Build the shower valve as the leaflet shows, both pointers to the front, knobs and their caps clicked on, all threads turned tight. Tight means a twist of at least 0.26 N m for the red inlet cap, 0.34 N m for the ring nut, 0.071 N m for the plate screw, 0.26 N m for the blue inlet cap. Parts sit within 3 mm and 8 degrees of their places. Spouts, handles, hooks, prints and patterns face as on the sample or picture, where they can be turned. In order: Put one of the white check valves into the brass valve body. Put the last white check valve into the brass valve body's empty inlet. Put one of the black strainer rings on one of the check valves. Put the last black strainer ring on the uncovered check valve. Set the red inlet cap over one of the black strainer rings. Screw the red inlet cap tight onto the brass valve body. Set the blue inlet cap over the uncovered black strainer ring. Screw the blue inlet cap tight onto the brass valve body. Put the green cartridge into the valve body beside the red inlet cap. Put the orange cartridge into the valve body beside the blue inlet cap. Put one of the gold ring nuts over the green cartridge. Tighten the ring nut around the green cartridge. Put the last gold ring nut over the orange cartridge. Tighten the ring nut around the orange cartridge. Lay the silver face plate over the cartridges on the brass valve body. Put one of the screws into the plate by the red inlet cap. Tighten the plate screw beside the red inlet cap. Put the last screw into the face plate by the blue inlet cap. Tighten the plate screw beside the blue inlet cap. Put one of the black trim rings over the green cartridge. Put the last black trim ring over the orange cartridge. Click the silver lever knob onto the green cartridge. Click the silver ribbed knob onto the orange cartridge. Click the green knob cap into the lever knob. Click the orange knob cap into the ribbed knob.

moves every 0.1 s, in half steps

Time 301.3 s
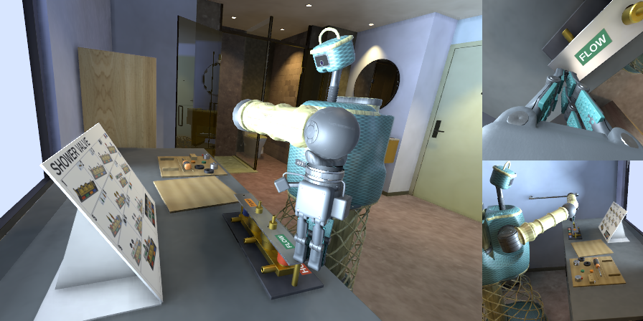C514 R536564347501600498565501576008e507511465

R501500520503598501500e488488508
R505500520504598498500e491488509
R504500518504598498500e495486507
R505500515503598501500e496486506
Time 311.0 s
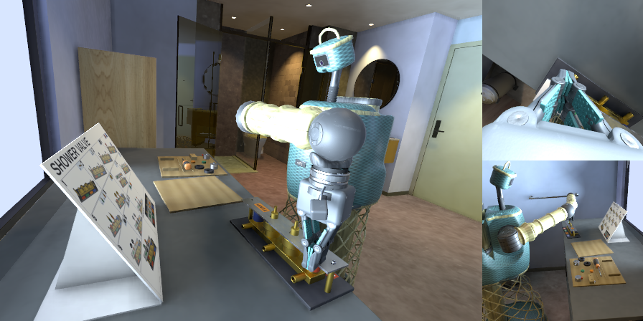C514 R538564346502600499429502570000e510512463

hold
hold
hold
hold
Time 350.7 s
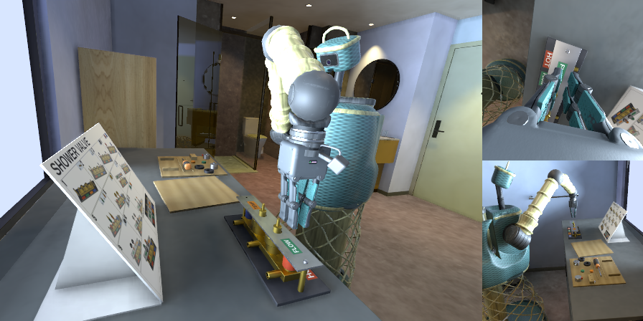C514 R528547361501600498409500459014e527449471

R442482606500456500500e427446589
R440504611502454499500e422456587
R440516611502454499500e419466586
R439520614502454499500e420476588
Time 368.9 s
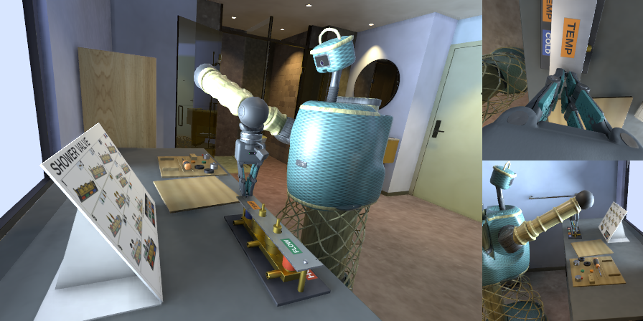C514 R507562422501600499401501483008e459478529

R500510500
R502508499
R502500499
hold
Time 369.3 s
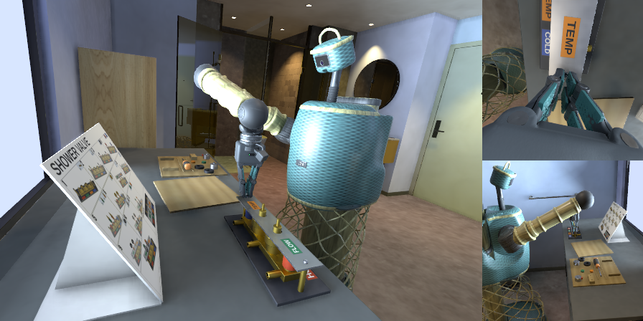C514 R507563422501600499401500483008e459478528

hold
hold
hold
hold
R502500499500514500500
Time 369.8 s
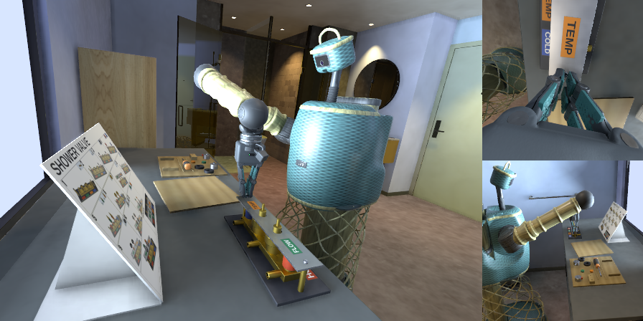C514 R507563422501600499401500484008e460478528

R504500500499532498500
R506502499500550500500
R508502498500564500500e516474497
R510502497500582500500e522470494
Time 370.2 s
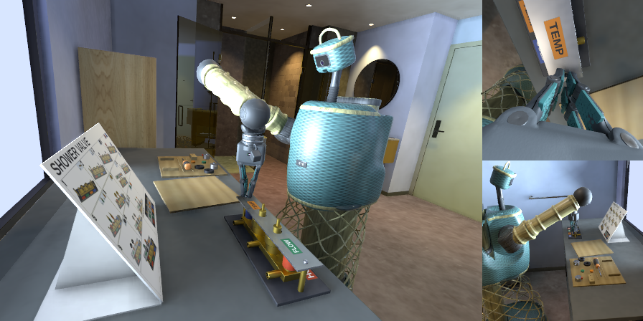C514 R509563422501600499404501526008e462473528

R509502496500598500500e531460490
R507502492501604502500e537454484
R506504490501606502500e540452483
R502504490501610502500e545450483
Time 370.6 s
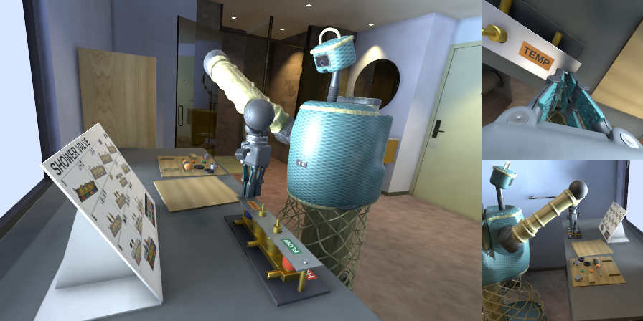C514 R512563420501600498450502587008e470464525

R499504489503610501500
R495504489503610501500
R493504490501612502500e557450481
R489504492501612502500e559452480
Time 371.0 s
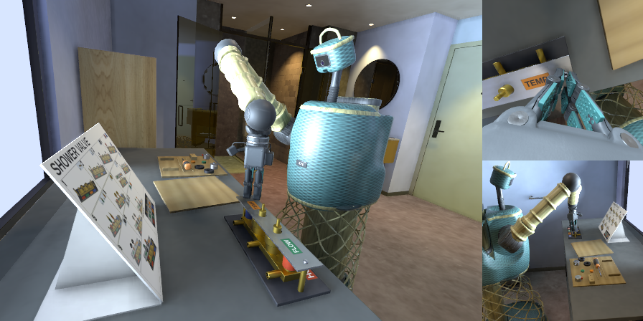C514 R512563417501600498521501598008e481453521

R487506495504612503500e563452478
R483506497504612503500
R482506500504612503500
R480506505504612503500
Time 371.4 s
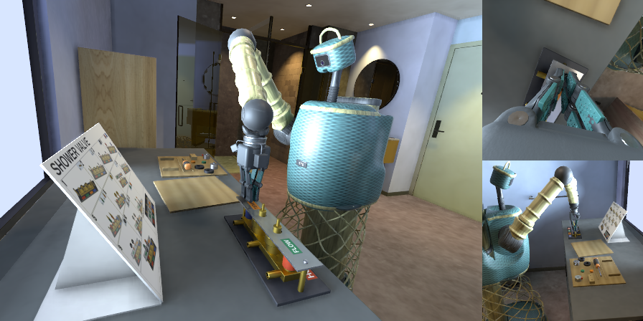C514 R510562414501600498587500549008e495443517

R479506508504612503500e575462479
R481506511505612502500e575466477
R480506514505612502500e581466474
R482506518506610504500e584468475
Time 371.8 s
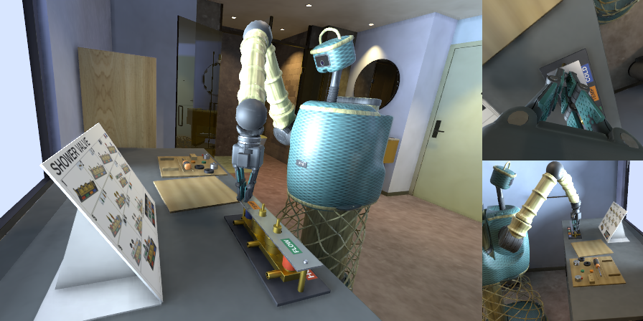C514 R507562414502600498590497457008e510436513

R485506520506610504500e587472473
R486506522506610504500e592476473
R489506523506608504500e587482473
R493506521506600504500e560488482
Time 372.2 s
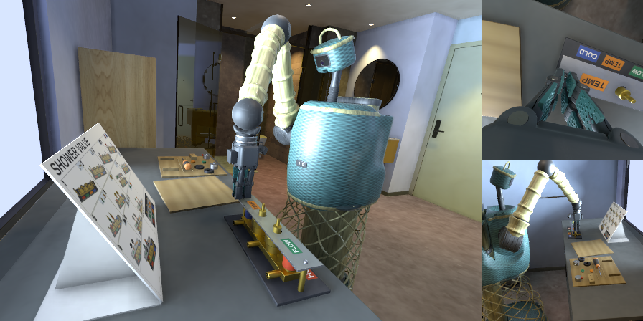C514 R505562416502600498529498404008e527430508

R494506521505592502500e534492492
R496506520505588502500e520494499
R499504521505588502500e515496499
R500504518505588502500e517496498
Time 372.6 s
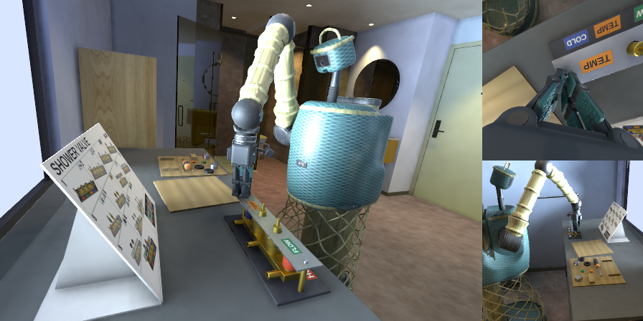C514 R505562419502600498462499408008e531429508

R502504517505584502500e504498503
R502504513504570503500e486500509
R500504509504542503500e487500504
Re495502498
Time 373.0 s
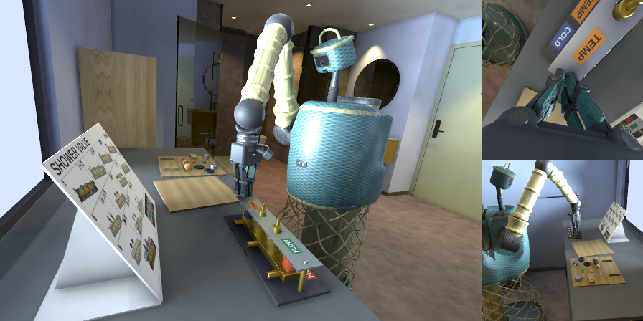C514 R506562421501600498427500432008e530428510

hold
hold
R494504501503460501507
R493504495502420499500
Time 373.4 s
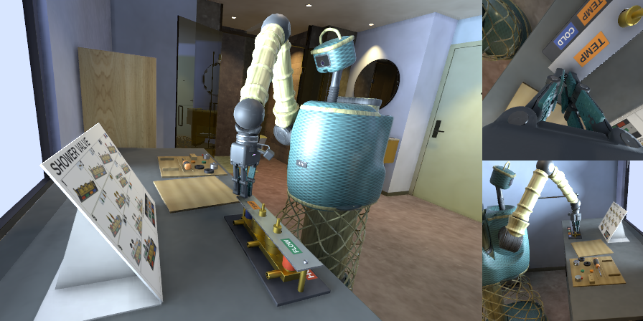C514 R505563420501600499442500418013e527429511

R494506492502398499500
R498502486500388500500e411532519
R503502483500382500500e405538519
R504502485499382498500e410542517
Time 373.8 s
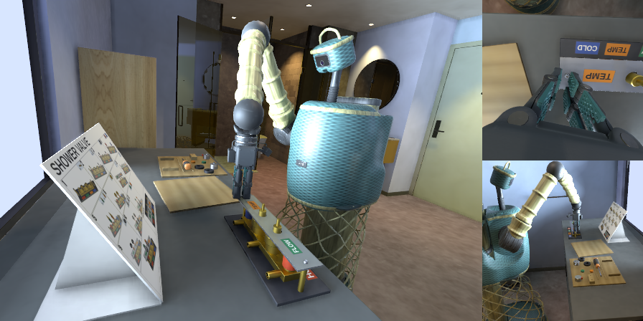C514 R504563417501600500523500403015e508435515

R507502488499382498500e417546516
R513502489499384498500e422550513
R515502490499382498500e427552511
R514502493499384498500e434552510
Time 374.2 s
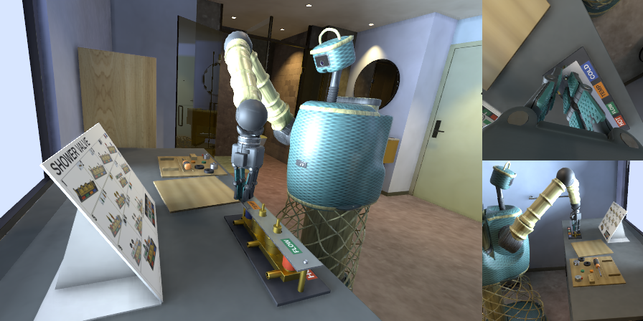C514 R506563415500600500585499447015e492445518

R515500495500384500500e437552508
R517500498500384500500e442552508
R516500501499384498500e446552508
R515500504499384498500e449552509
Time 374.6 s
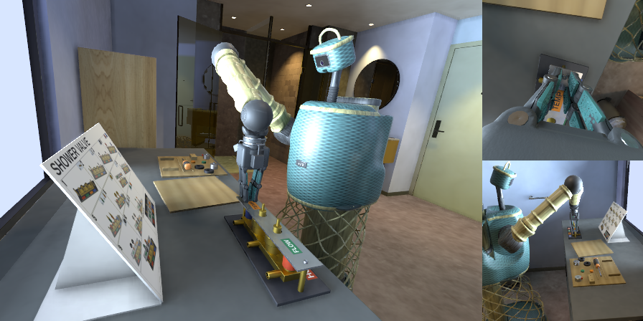C514 R510563415500600499591500543015e479457520

R512500507500386500500e453550509
R512500510500388500500e458548509
R508500512499390498500e460546513
R506500513499390498500e462546514
